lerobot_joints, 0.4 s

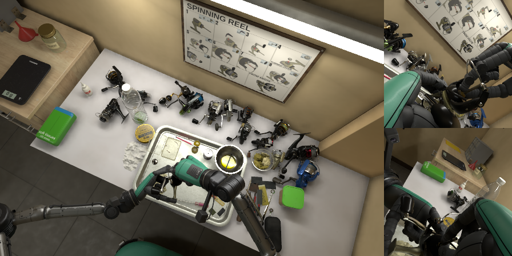R joints 81 37 -62 94 102 -62 -25, 524 10 214, -4 27 -96, 24 94 25, 0, tips 14 39 123, 16 55 124, 7 44 71, -10 40 63, -21 40 57. L joints 65 61 -87 123 127 26 24, 497 16 172, 20 -98 -5, -98 -20 -1, 81, tips 14 2 125, 23 -94 125, 5 -95 125, -10 -43 55, -22 -42 51. Torso joints 199. Base. Camera 399 -78 1039, 34 12 -93, 35 -94 0
{"right_j1.pos": 81.2, "right_j2.pos": 36.5, "right_j3.pos": -61.8, "right_j4.pos": 94.4, "right_j5.pos": 101.7, "right_j6.pos": -61.8, "right_j7.pos": -25.2, "right_grip.pos": 0, "right_thumb_x.pos": 13.5, "right_thumb_y.pos": 39.4, "right_thumb_z.pos": 123.2, "right_index_x.pos": 16.3, "right_index_y.pos": 55.0, "right_index_z.pos": 124.1, "right_middle_x.pos": 6.7, "right_middle_y.pos": 43.5, "right_middle_z.pos": 70.6, "right_ring_x.pos": -9.8, "right_ring_y.pos": 40.4, "right_ring_z.pos": 62.7, "right_little_x.pos": -21.0, "right_little_y.pos": 39.7, "right_little_z.pos": 56.5, "left_j1.pos": 65.1, "left_j2.pos": 60.9, "left_j3.pos": -86.9, "left_j4.pos": 123.0, "left_j5.pos": 126.7, "left_j6.pos": 26.3, "left_j7.pos": 24.5, "left_grip.pos": 85, "left_thumb_x.pos": 14.3, "left_thumb_y.pos": 1.9, "left_thumb_z.pos": 124.6, "left_index_x.pos": 22.7, "left_index_y.pos": -93.7, "left_index_z.pos": 125.3, "left_middle_x.pos": 5.1, "left_middle_y.pos": -94.9, "left_middle_z.pos": 125.1, "left_ring_x.pos": -9.9, "left_ring_y.pos": -42.9, "left_ring_z.pos": 55.5, "left_little_x.pos": -21.8, "left_little_y.pos": -41.9, "left_little_z.pos": 50.6, "t1.pos": 199.3, "forward.pos": 0.0, "left.pos": 0.0, "turn_left.pos": 0.0}

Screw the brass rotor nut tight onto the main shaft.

{"right_j1.pos": 87.1, "right_j2.pos": 40.9, "right_j3.pos": -70.3, "right_j4.pos": 107.3, "right_j5.pos": 76.0, "right_j6.pos": -57.5, "right_j7.pos": 28.4, "right_grip.pos": 0, "right_thumb_x.pos": 15.4, "right_thumb_y.pos": 44.0, "right_thumb_z.pos": 122.5, "right_index_x.pos": 17.3, "right_index_y.pos": 50.9, "right_index_z.pos": 123.6, "right_middle_x.pos": 6.7, "right_middle_y.pos": 43.5, "right_middle_z.pos": 66.8, "right_ring_x.pos": -9.8, "right_ring_y.pos": 40.4, "right_ring_z.pos": 59.9, "right_little_x.pos": -21.1, "right_little_y.pos": 40.2, "right_little_z.pos": 53.6, "left_j1.pos": 65.1, "left_j2.pos": 60.8, "left_j3.pos": -86.8, "left_j4.pos": 122.9, "left_j5.pos": 126.6, "left_j6.pos": 26.1, "left_j7.pos": 24.5, "left_grip.pos": 69, "left_thumb_x.pos": 18.5, "left_thumb_y.pos": -41.3, "left_thumb_z.pos": 121.6, "left_index_x.pos": 22.6, "left_index_y.pos": -68.2, "left_index_z.pos": 124.9, "left_middle_x.pos": 4.9, "left_middle_y.pos": -77.4, "left_middle_z.pos": 123.2, "left_ring_x.pos": -10.0, "left_ring_y.pos": -42.8, "left_ring_z.pos": 55.6, "left_little_x.pos": -21.5, "left_little_y.pos": -41.9, "left_little_z.pos": 50.6, "t1.pos": 199.8, "forward.pos": 0.1, "left.pos": 0.0, "turn_left.pos": 0.0}
